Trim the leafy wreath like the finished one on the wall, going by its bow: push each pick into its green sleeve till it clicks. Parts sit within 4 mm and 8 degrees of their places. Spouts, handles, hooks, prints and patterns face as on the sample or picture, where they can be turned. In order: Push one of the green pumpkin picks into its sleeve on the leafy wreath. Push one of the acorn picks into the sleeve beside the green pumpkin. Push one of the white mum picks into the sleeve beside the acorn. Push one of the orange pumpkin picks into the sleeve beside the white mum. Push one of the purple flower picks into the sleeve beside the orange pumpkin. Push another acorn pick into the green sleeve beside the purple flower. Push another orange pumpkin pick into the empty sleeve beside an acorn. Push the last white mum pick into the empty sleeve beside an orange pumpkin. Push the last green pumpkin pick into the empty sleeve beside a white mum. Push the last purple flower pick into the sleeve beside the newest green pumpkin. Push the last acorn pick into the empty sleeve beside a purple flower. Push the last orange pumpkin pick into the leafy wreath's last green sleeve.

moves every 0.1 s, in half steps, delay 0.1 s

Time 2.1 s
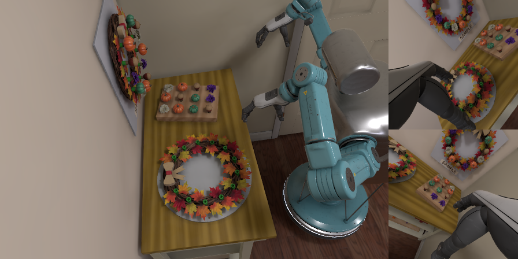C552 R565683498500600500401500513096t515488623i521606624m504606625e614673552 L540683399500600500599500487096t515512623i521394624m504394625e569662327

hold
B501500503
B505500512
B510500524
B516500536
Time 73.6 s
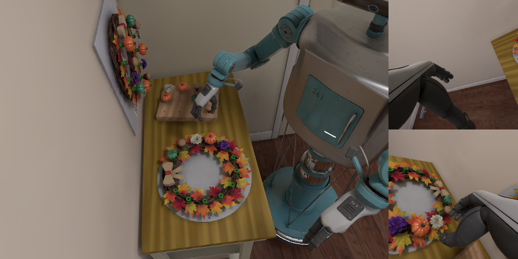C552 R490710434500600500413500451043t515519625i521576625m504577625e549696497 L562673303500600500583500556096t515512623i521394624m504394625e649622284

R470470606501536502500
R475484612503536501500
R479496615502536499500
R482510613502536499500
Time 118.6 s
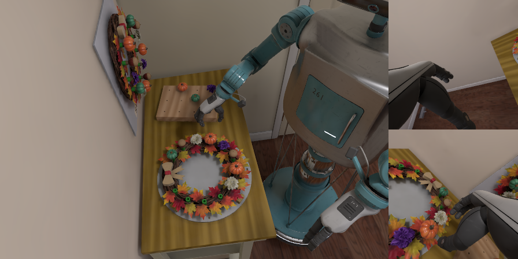C552 R494717429500600499401500485056t515512624i521582626m504583625e546698492 L562673303500600500583500556096t515512623i521394624m504394625e649622284

R467514610503528501500
R467518610503526501500
R466522608501524502500
R468526607500524500500e542478539
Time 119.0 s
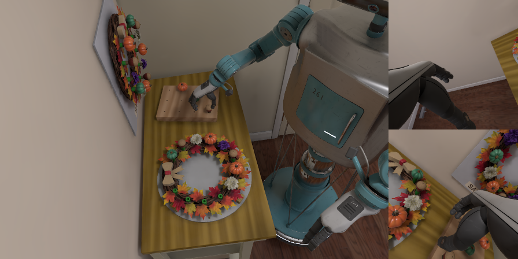C552 R488720452500600499400500504056t515512624i521582626m504583625e555693504 L562673303500600500583500556096t515512623i521394624m504394625e649622284

R470532606502522499500
R469536604503522501500
R469540604501520502500
R471544601501516502500
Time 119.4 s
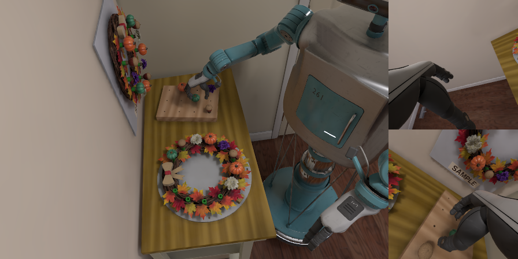C552 R481726474500600500402500520056t515512624i521582626m504583625e564689511 L562673303500600500583500556096t515512623i521394624m504394625e649622284

R475540587500514500500
R480532566500510500500
R488522541
R496510518503502501500
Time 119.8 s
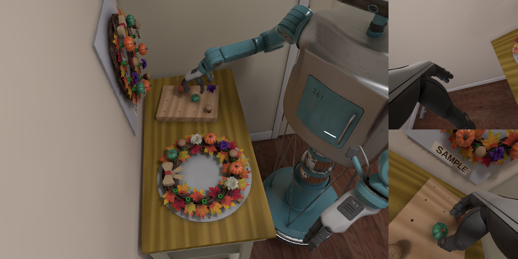C552 R476734490500600499404501528056t515512624i521582626m504583625e567689512 L562673303500600500583500556096t515512623i521394624m504394625e649622284

hold
R499500498
R499500498
R499504498
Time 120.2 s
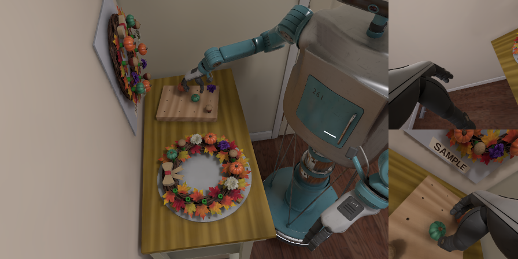C552 R476735491500600500404500529056t515512624i521582626m504583625e568688512 L562673303500600500583500556096t515512623i521394624m504394625e649622284

R499518498
R501536497
R501544497e502508492
R499542498t500503500i500498500m500497500
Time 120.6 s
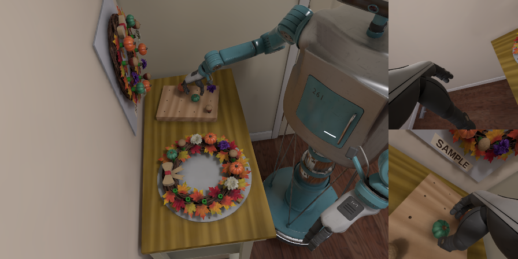C552 R476740491500600500404500529056t515512624i521582626m504583625e568690511 L562673303500600500583500556096t515512623i521394624m504394625e649622284

R499532498t500505500i500492500m500491500
R500524500t500505500i500495500m500495500
R500512500t500504500i500495500m500495500
Rt500504500i500495500m500496500
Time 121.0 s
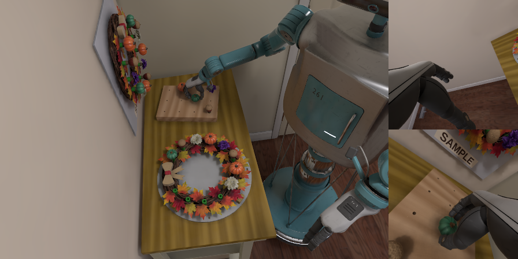C552 R476746491500600500404500529045t515516624i521576626m504576626e568691509 L562673303500600500583500556096t515512623i521394624m504394625e649622284

Rt500504500i500496500
Rt500499500i500498500
Rt500509499i500493499m500497499
Rt501518496i500488497m501495498
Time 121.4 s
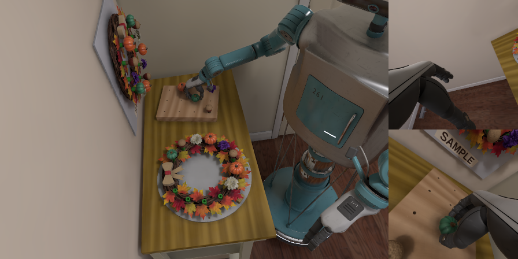C552 R476746491500600500404500529041t515517624i521574626m504573626e568691509 L562673303500600500583500556096t515512623i521394624m504394625e649622284

Rt502522496i500487497m501494498
R500490500t501516497i500490498m500495499
R500470500i499489498m500494499
R501442497500496500500t501513498i499490498m500495499
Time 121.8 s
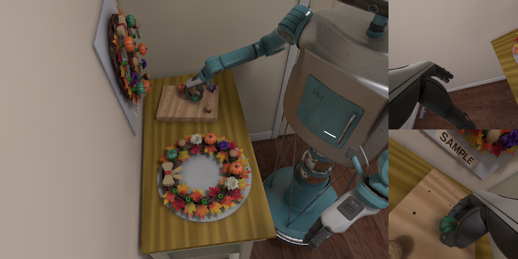C552 R476745491500600500404500529038t515520624i522572626m504572625e568691509 L562673303500600500583500556096t515512623i521394624m504394625e649622284

R502414495500490500500t501511498i499492498
R503402480500484500500t501509499i500493499m500497499
R507404455500478500500t500507499i500494499
R513428429500472500500e474474519
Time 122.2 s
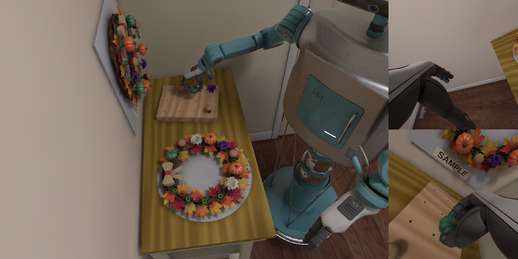C552 R476727488500600500402500521038t516519624i521572626m504572625e567686514 L562673303500600500583500556096t515512623i521394624m504394625e649622284

R517458406499468498500t500507499i499495499
R521484393499464498500t500506499
R521494390500462500500m500498499
R521498393498462501500
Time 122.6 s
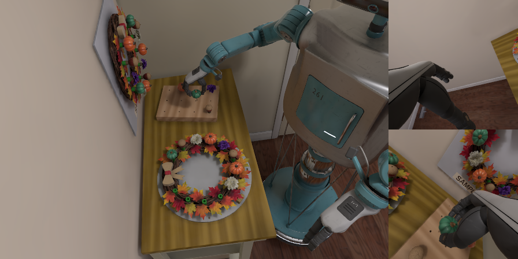C552 R480719468500600501400500497039t515518624i521572626m504572625e561683516 L562673303500600500583500556096t515512623i521394624m504394625e649622284

R520500395497462499500t500508499
R517500399499462498500t501509499i500494499
R516500402500462500500t501510499m500497500
R517500403498462501500
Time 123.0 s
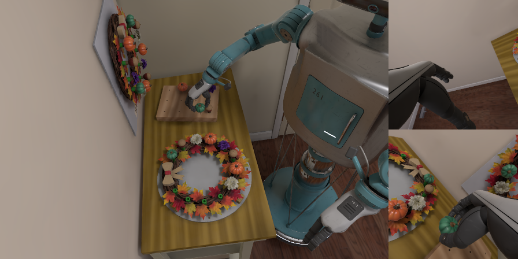C552 R484719447500600501404500471039t515519624i521572626m504572625e551684513 L562673303500600500583500556096t515512623i521394624m504394625e649622284

R519500403497460499500
R518500405497460499500
R517500406500462500500t500507499i500495499m501498499
R518500405500462500500t500506499
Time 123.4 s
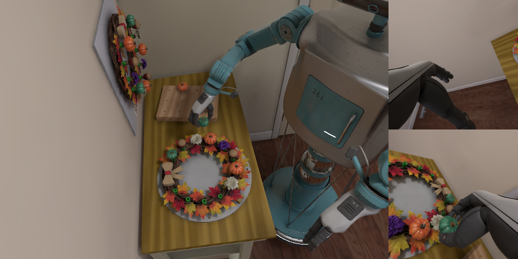C552 R487719427500600500416500445038t516519624i521572626m504572626e541685506 L562673303500600500583500556096t515512623i521394624m504394625e649622284

R519498403499462498500i500496499
R518498401497460499500t500506499
R519500398497460499500t500508499i499495499
R520500395498462501500t500509499i499494499
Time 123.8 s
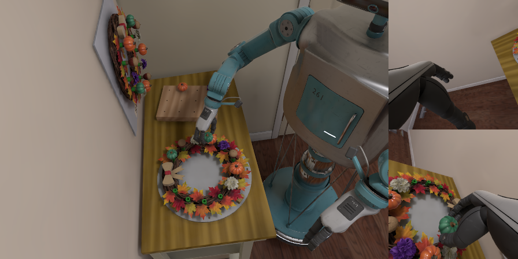C552 R491719406500600500435500424039t516518624i521572625m504572625e532690493 L562673303500600500583500556096t515512623i521394624m504394625e649622284

R521500393500462500500t500510498m500497499
R521498390500464500500i500493499
R522498387497466499500
R522500387497468499500
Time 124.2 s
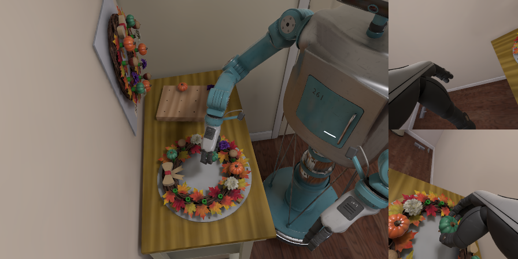C552 R495719384500600501457501410038t515519624i521572625m504572625e525693474 L562673303500600500583500556096t515512623i521394624m504394625e649622284

R521502390498472501500
R518504405500478500500
R513508429500484500500
R508510457
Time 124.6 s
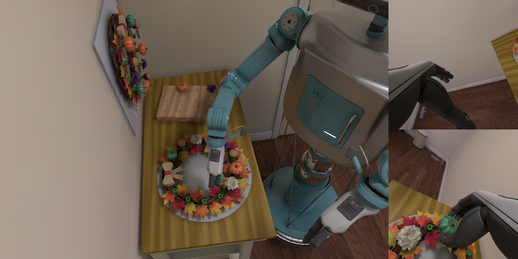C552 R499720363500600501475501403038t515519624i521572625m504572625e521692454 L562673303500600500583500556096t515512623i521394624m504394625e649622284

R504506482498496501500
hold
hold
hold
